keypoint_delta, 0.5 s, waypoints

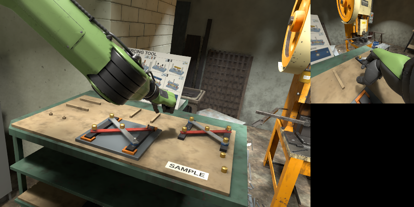R 65 327 849, 1 84 54, 98 -12 17, 16, tips 15 25 124, 15 69 126, 7 43 74, -10 40 66. Base. Camera 427, 3 34 94, 99 -10 0

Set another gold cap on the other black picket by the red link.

R559505554523504495515508479t500500500i500500500m500500500r500500500 B500500500
